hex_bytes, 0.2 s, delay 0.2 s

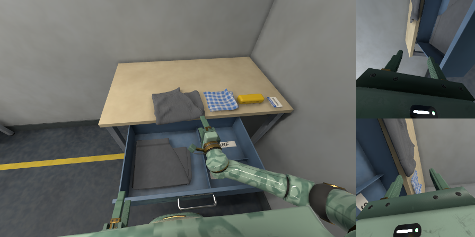R 112 519 374, -17 13 98, -2 -99 13, 70. L -177 520 65, -8 21 97, 0 98 -21, 65. Base. Head -6 52. Camera 1388, 0 78 62, 100 0 0

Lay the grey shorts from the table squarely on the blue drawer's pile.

8037C98377CF8067F655B89779997882483F7FB5A9800800800800800
